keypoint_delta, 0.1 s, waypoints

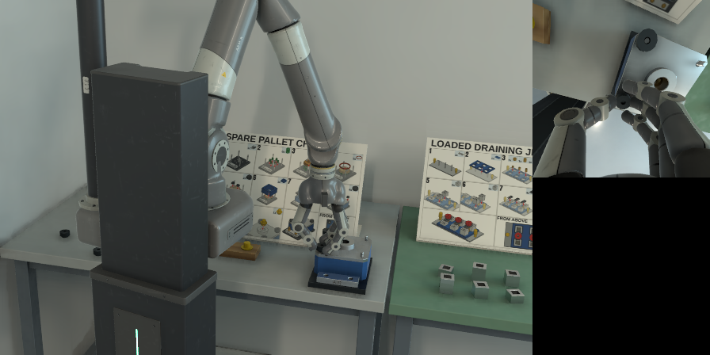R 155 727 1557, 3 100 1, 100 -3 4, 21, tips 0 -20 175, 30 10 176, 0 24 178, -30 12 176. Base. Camera 1575, 1 34 94, 100 -3 0

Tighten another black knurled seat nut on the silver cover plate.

R501500506521499510480499475t500507498i500501501m500490497r500501501 B500500500
